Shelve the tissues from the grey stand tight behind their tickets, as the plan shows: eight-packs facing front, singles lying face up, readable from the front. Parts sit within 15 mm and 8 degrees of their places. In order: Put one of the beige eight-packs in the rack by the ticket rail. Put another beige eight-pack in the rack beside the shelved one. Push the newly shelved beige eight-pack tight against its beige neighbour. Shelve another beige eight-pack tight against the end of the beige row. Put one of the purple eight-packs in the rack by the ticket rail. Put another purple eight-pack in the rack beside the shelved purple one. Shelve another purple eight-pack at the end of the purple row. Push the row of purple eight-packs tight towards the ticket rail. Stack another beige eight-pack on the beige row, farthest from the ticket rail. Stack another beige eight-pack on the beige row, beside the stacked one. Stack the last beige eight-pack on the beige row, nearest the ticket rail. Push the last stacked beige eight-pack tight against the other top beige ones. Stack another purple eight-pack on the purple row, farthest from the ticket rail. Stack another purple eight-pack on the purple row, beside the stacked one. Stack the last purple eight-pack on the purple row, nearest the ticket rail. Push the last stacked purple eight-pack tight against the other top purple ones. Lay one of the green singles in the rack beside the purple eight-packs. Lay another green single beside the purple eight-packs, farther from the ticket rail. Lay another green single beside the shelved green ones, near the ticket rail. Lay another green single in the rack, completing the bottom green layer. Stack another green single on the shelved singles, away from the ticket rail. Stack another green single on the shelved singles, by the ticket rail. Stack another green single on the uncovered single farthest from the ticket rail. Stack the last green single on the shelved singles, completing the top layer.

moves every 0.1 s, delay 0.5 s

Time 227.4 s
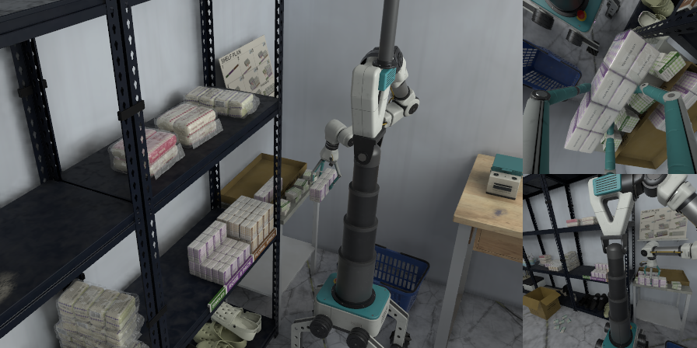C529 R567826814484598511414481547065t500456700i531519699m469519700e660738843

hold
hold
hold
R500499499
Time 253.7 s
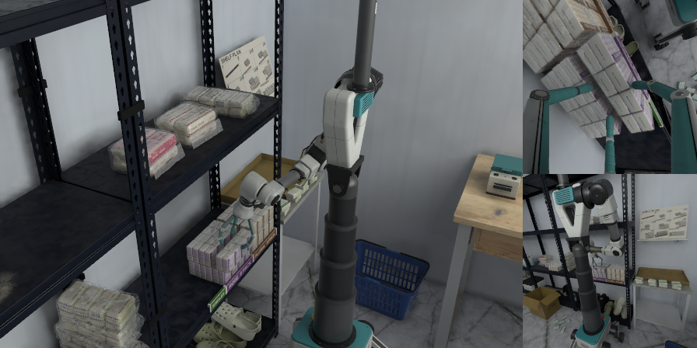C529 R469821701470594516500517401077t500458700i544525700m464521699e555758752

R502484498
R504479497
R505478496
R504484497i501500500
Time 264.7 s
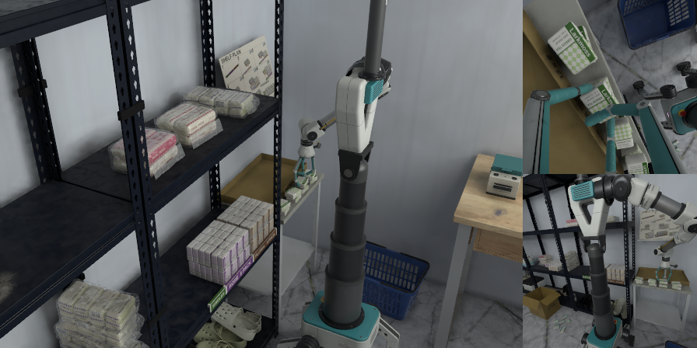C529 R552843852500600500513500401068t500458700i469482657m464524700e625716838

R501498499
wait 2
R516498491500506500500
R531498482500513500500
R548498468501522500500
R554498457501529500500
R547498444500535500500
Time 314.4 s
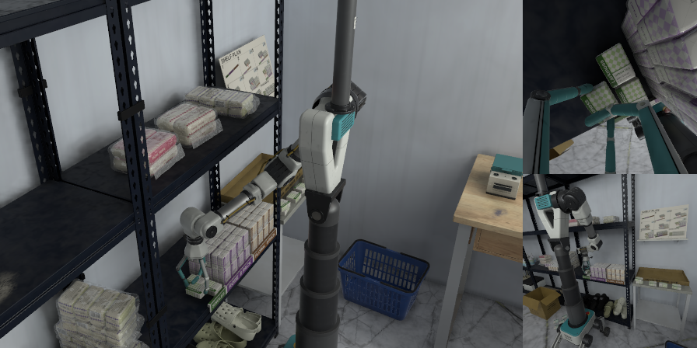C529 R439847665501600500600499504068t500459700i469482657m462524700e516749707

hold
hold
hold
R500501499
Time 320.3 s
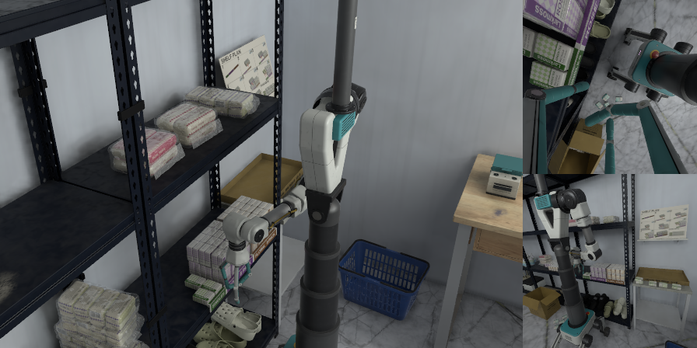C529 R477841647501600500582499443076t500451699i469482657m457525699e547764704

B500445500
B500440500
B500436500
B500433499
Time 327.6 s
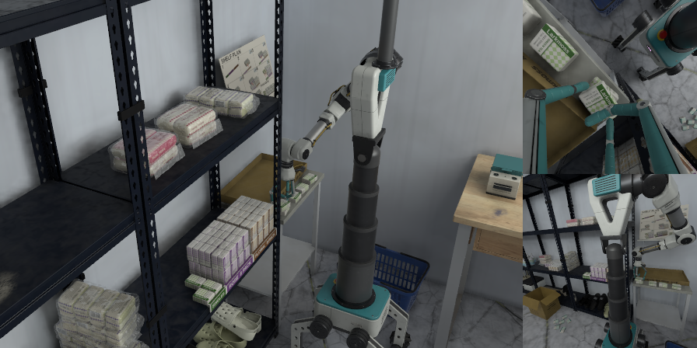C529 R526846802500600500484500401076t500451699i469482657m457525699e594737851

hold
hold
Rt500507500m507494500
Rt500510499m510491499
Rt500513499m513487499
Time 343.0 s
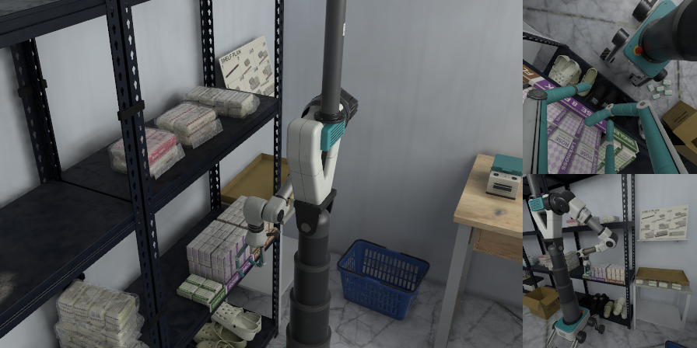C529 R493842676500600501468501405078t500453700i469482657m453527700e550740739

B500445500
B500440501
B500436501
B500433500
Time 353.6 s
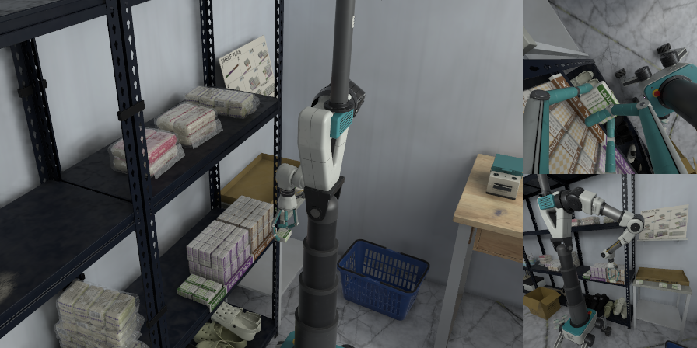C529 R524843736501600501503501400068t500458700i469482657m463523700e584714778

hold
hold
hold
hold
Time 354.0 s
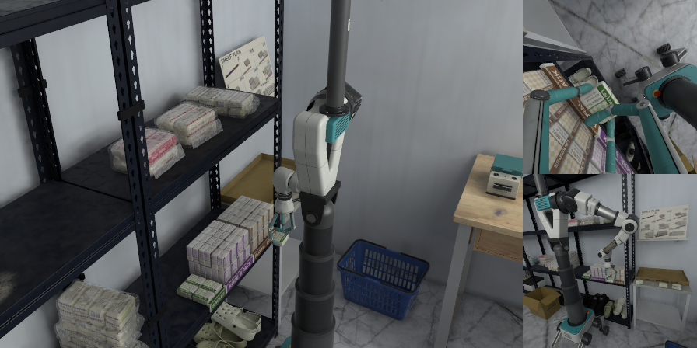C529 R521843731501600501503501400068t500458700i469482657m463523700e581714772

hold
hold
hold
R492499483500504500500
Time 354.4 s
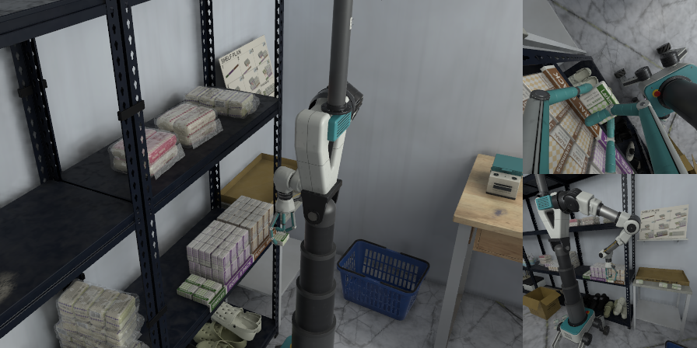C529 R522843732500600500503500400068t500458700i469482657m463523700e581714772

R483499465500509500500
R473499444500515500500
R466499431500520500500
R462499423500524500500
R461499420500527501500
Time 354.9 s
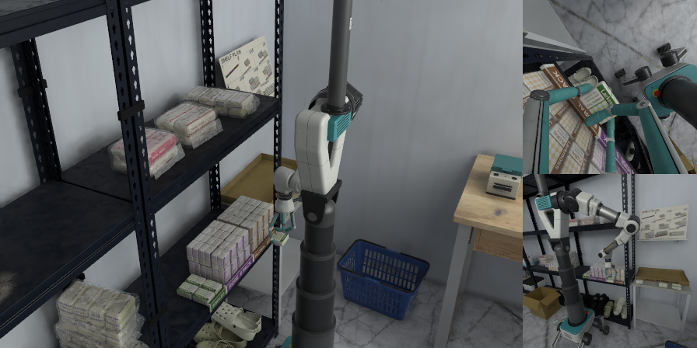C529 R521843732500600500503500400068t500458700i469482657m463523700e580714772

R460498419501530501500e462551456
R460498419501532501500e462550450
R460498418500534500500e462548444
R460499418500534500500
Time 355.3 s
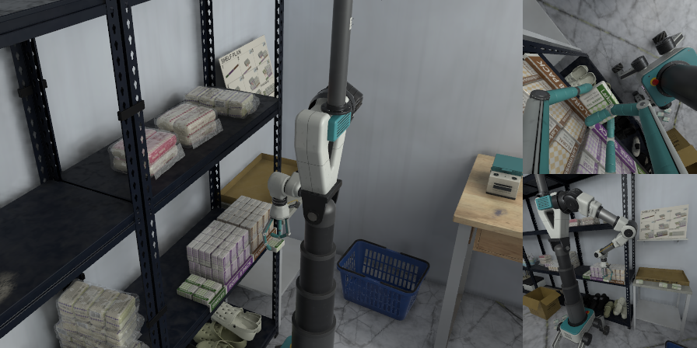C529 R514843719501600500490500400068t500458700i469482657m463523700e574723768

R460499418500535500500
R459499420500535501500
R455498428500534501500
R449498439500533501500
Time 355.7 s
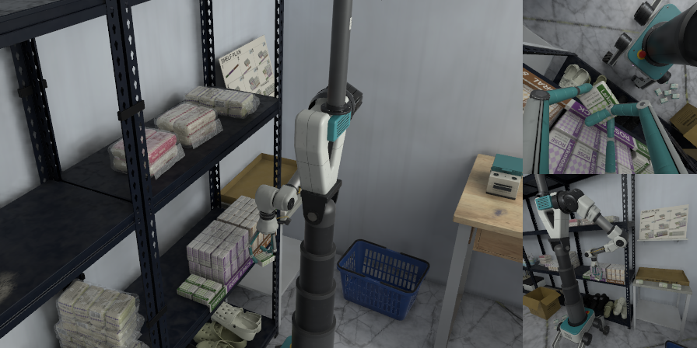C529 R502843694500600500461500408068t500458700i469482657m463523700e561740754

R441498462500531500500e462512446
R433499484500530500500e460503459
R427499508500529501500
R424499524500529501500
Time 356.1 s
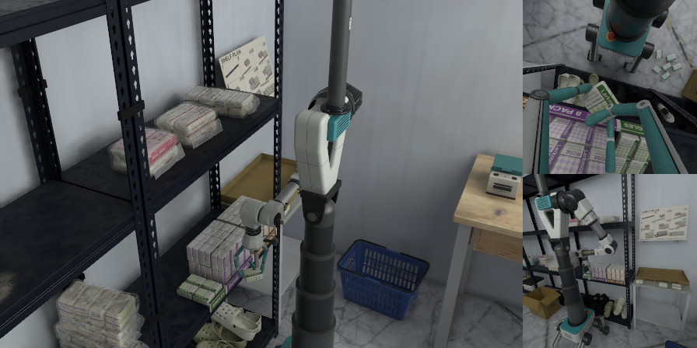C529 R489843669500600500430500429068t500458700i469482657m463523700e550754734

R422498534500528501500
R423498538500526501500
R431500535500522501500
R443502530500517501500
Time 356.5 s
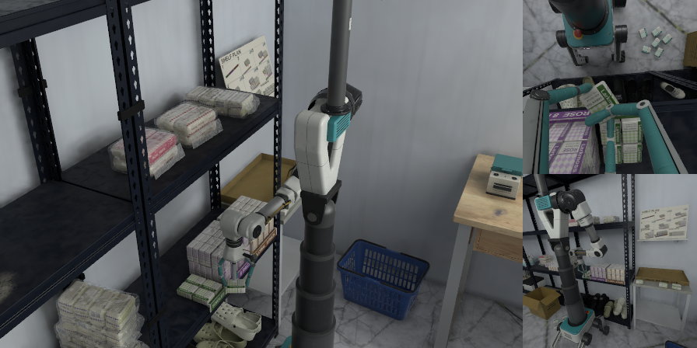C529 R471843655500600500410501457068t500458700i469482657m463523700e538760715

R462508523500511501500
R479513517
R491512510501503501500
hold
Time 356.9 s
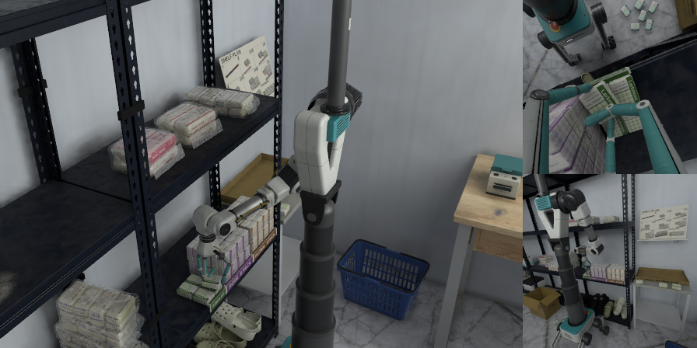C529 R447843664500600500401500486068t500458700i469482657m463523700e525757708

hold
hold
hold
Rt500489500m491505500
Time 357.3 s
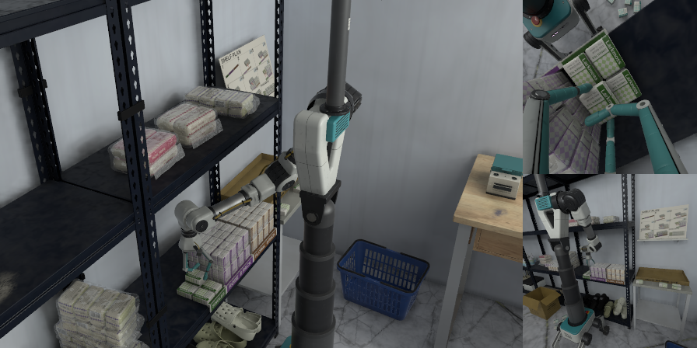C529 R432845673500600500400500501068t500458700i469482657m463523700e516752705

Rt500480499m484509500
Rt500477499m478513499
Rt500494499m492505499
Rt500508500m504497500
Rt500511501m509494501
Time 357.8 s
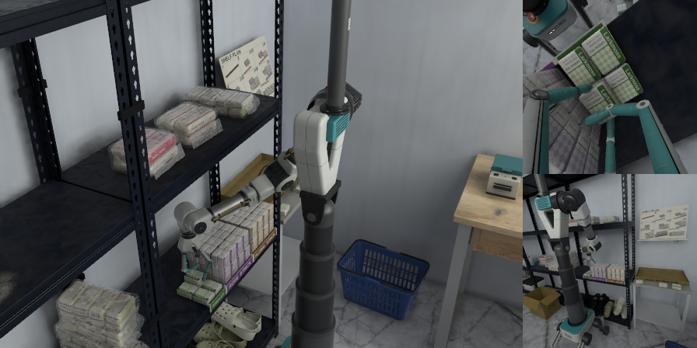C529 R431847674500600500400500502068t500458700i469482657m463523700e515752704

Rt500507501
Rm503498500
hold
hold
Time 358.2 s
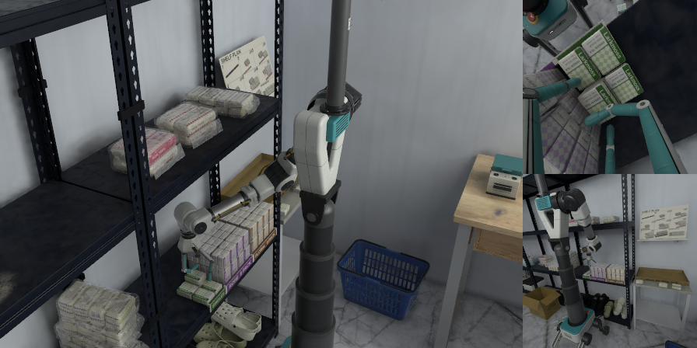C529 R431847674500600500400500502097t500436699i469482657m445533699e515752704

hold
R500485499e498497508
R500470499
R500455499
R500449499
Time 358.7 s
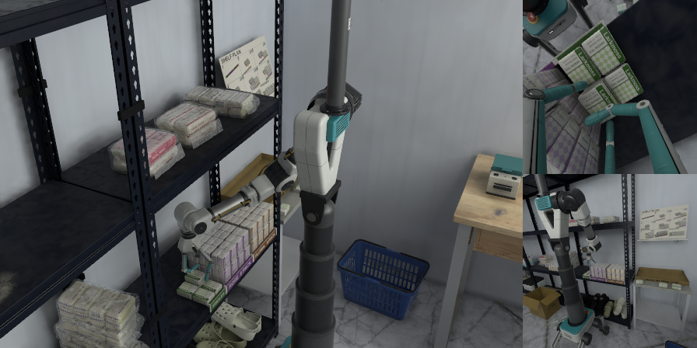C529 R431847674500600500400500502081t500448700i469482657m454527700e515752704

R500446500500500499500
R501446499
R504452498
R509460495
R521474488
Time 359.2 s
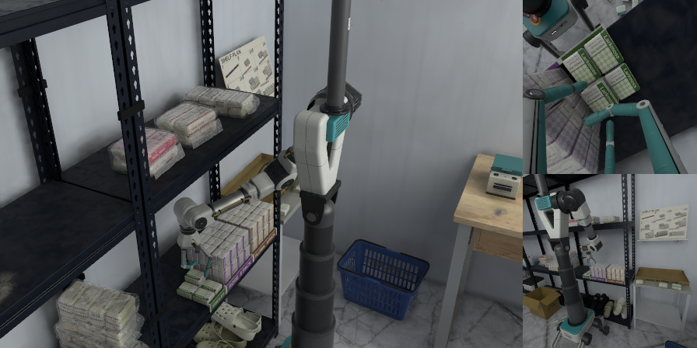C529 R431843674499600500400499502081t500448700i469482657m454527700e516752707

R534488481e520510504
R551499473e532517502
R563504467e540520501
R571506463
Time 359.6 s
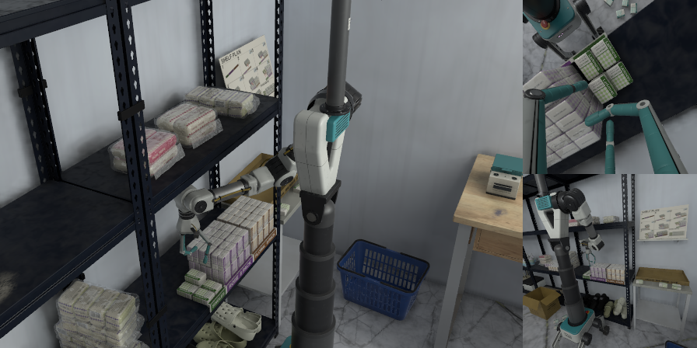C529 R431824674500600500400500502081t500448700i469482657m454527700e516751711

R576507464
R577508472500504499500
R578509485500509499500
R574511506500515499500
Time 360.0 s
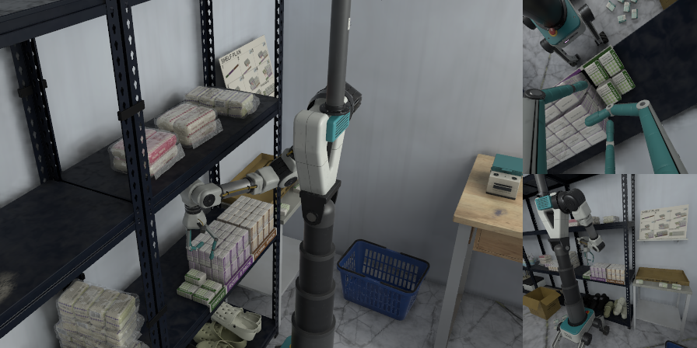C529 R440819669500600500400500502081t500448700i469482657m454527700e521753712

R568512526500520500500
R558512546500525500500e571498531
R550512559500529500500e569491535
R544512568500531499500
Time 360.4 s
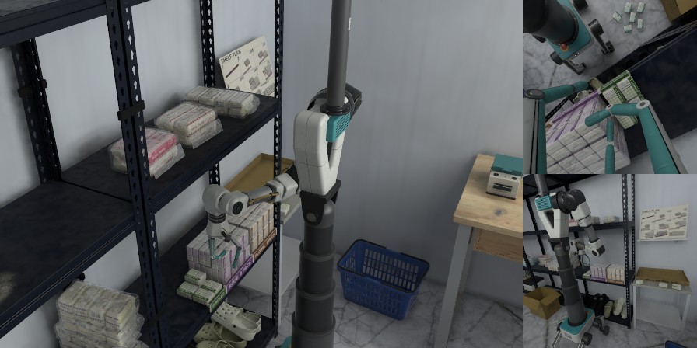C529 R462821659500600500400500503081t500448700i469482657m454527700e536760711

R540512569500532499500
R534510562501529500500
R527507550501524500500
R517504532501516500500
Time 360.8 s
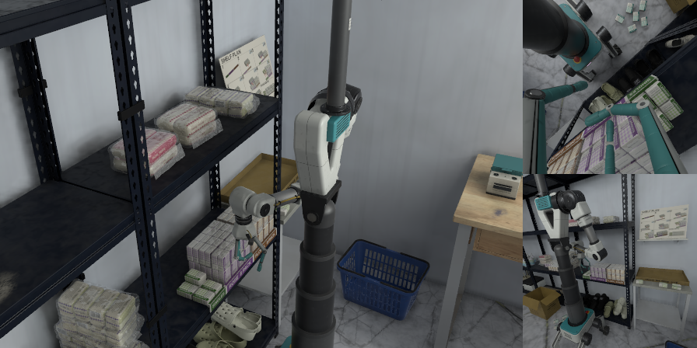C529 R482824662500600500402500518081t500448700i469482657m454527700e558763716

hold
hold
hold
hold
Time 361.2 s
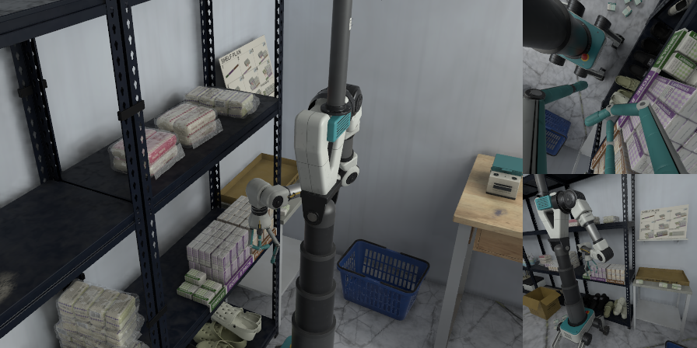C529 R497829685500600499415501553081t500448700i469482657m454527700e578758726

hold
R501499499 B500496500
B500488500
B500479500
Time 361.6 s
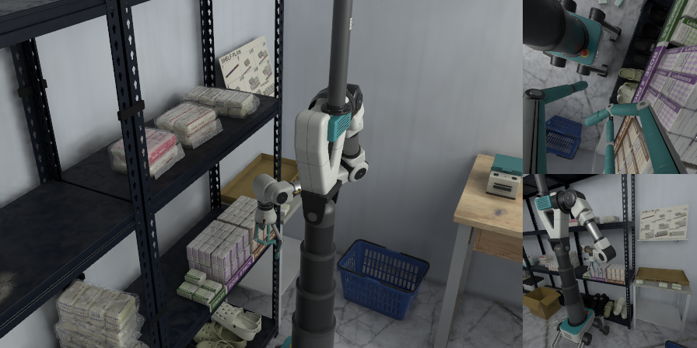C529 R502830693500600499423501564081t500448700i469482657m454527700e585756728

B499470500
R502500503 B499462500
B499454500
B500448500
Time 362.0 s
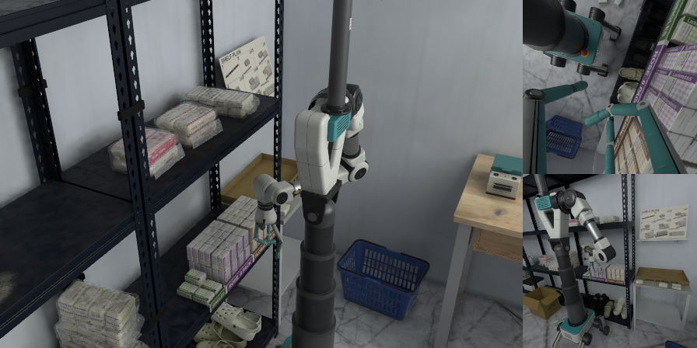C529 R502830693500600500423500564081t500448700i469482657m454527700e585756729

B499443500
B499439500
B499436500
B499433500
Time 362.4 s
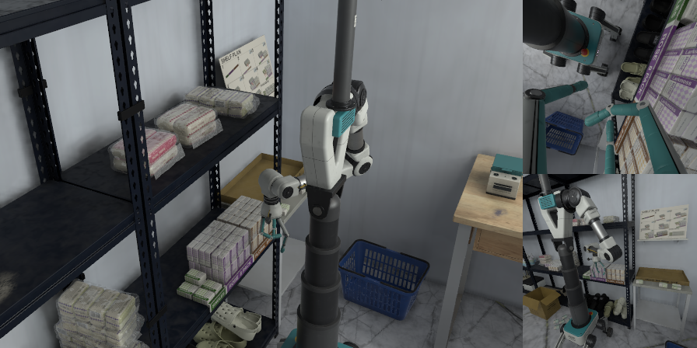C529 R509830705501600500423500564081t500448700i469482657m454527700e592755740

B499431500
B499430500
B499431500
B499433500
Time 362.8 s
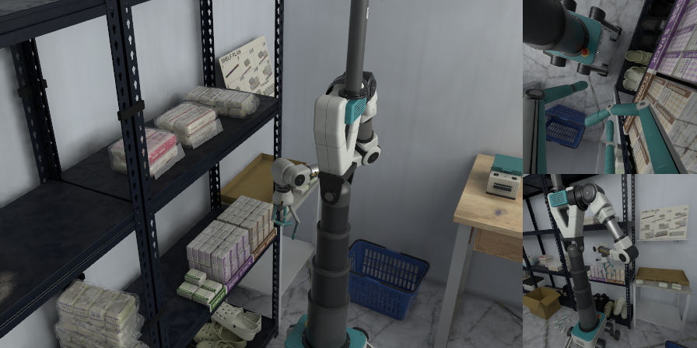C529 R519830725500600500423500564081t500448700i469482657m454527700e603755761

B499436500
B499440500
B499446500
B499452500
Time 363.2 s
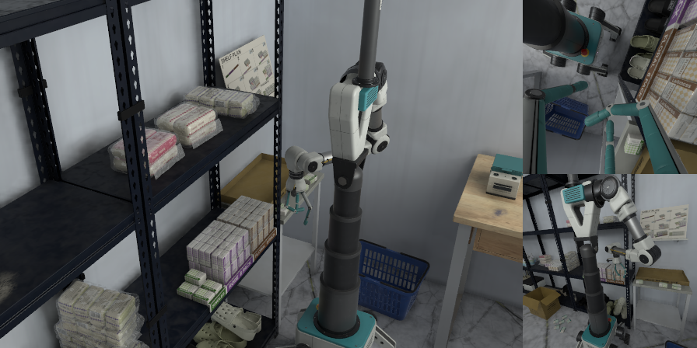C529 R535830754500600500423500564081t500448700i469482657m454527700e617756786

B499459500
B499466500
B500474500
B500483500
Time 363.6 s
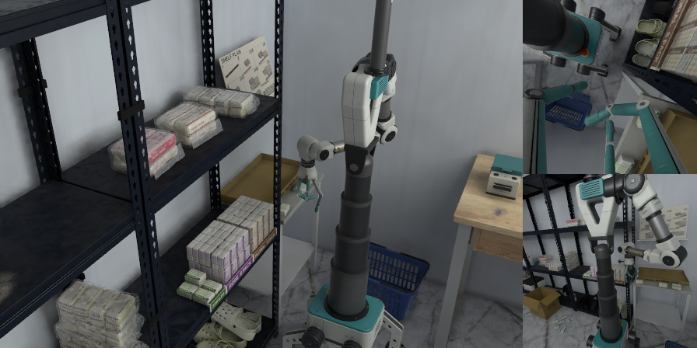C529 R547830775500600499423501564081t500448700i469482657m454527700e630756810

B500492500
hold
hold
hold
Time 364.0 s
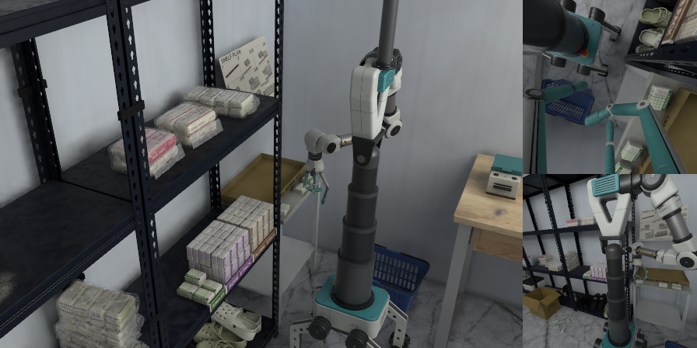C529 R556830791500600499423500564081t500448700i469482657m454527700e638756825

hold
hold
R497503517500506500500
R492506534500514500500
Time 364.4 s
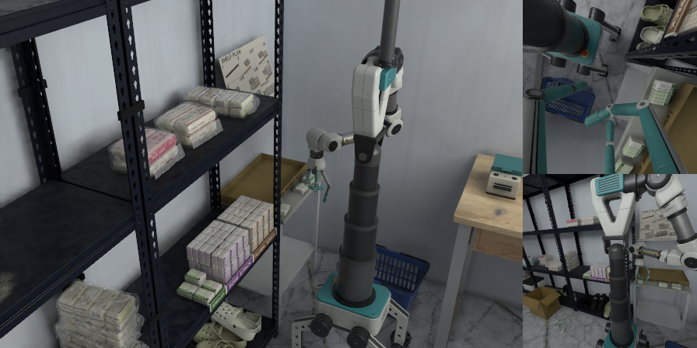C529 R558830794500600500423500564081t500448700i469482657m454527700e640756829

R486510555500525500500
R483513568500533500500
R481514577500540500500
R480515581501544501500
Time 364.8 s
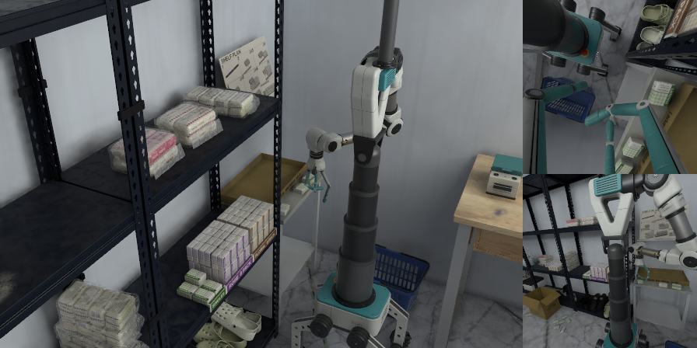C529 R558830794500600500423500564081t500448700i469482657m454527700e641756829

R480515582501545501500e491500504
R481515581501543501500
R481514580501535500500
R482514575501526500500
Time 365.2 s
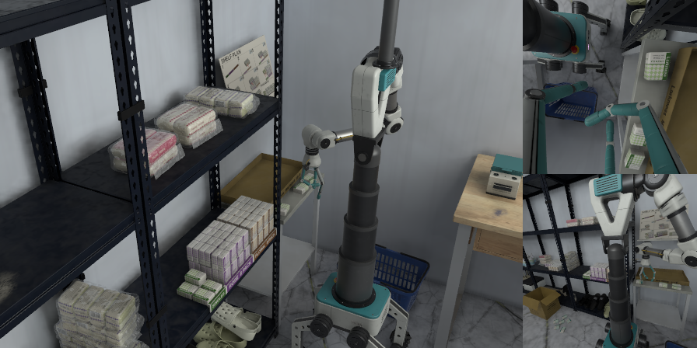C529 R554834811501600499443501582081t500448700i469482657m454527700e642755832

R485514562501516500500
R489514544
R494510525
R498505512
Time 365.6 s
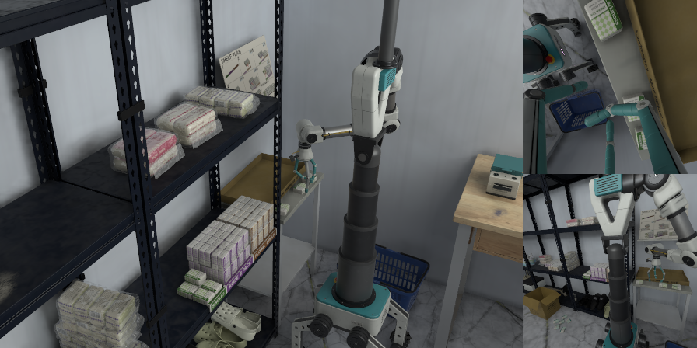C529 R548838833500600499481501598081t500448700i469482657m454527700e639755833

R499501504501500501500
hold
hold
hold
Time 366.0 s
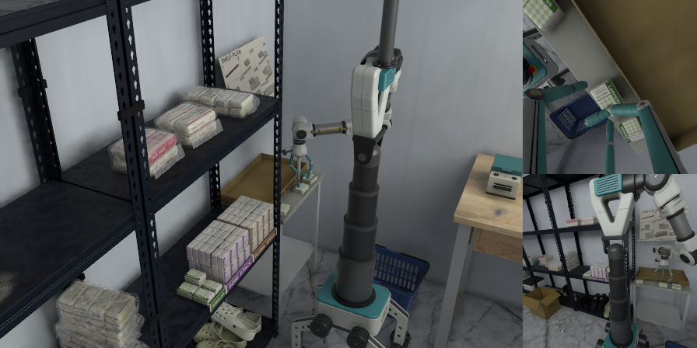C529 R543844855501600499504501600081t500448700i469482657m454527700e631755835

hold
hold
hold
hold
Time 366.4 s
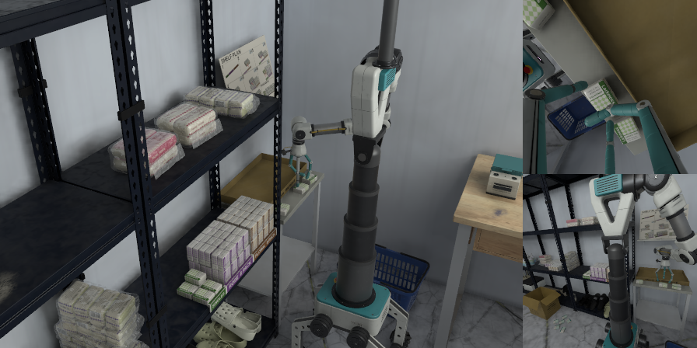C529 R543845858500600500505500600081t500448700i469482657m454527700e630754836

hold
R500508498
R500517498
R500524498
R501525498
R501518498
R501510498
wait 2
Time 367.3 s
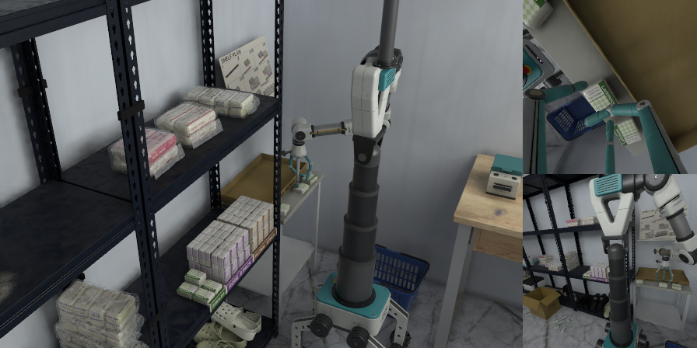C529 R543847858500600500505500600081t500448700i469482657m454527700e630755835

hold
hold
Rt500512500m512493500
hold
